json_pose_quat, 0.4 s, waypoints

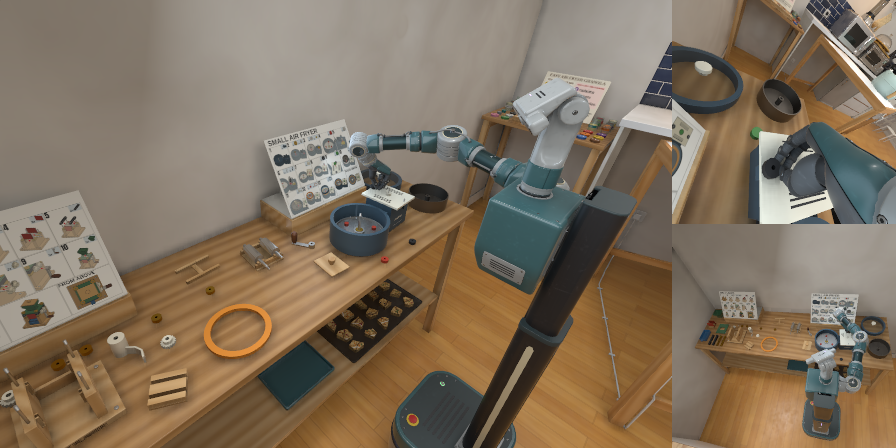R 638 -166 149, 1 -1 -100, -43 -90 1, 0, tips 11 44 121, 24 57 125, 6 53 123, -10 43 56, -22 42 51. Base. Camera -130 884 815, 57 -61 -55, -71 -71 5
{"arm": {"position": [0.638, -0.166, 0.149], "rotation": [0.005, 0.976, -0.218, 0.009], "gripper": 0.000, "thumb": [0.011, 0.044, 0.121], "index": [0.024, 0.057, 0.125], "middle": [0.006, 0.053, 0.123], "ring": [-0.010, 0.043, 0.056], "little": [-0.022, 0.042, 0.051]}, "base": [0.000, 0.000, 0.000]}

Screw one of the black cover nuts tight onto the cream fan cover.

{"arm": {"position": [0.639, -0.166, 0.148], "rotation": [0.005, 0.973, -0.230, 0.009], "thumb": [0.018, 0.062, 0.113], "index": [0.022, 0.045, 0.120], "middle": [0.005, 0.044, 0.119], "little": [-0.021, 0.041, 0.052]}}
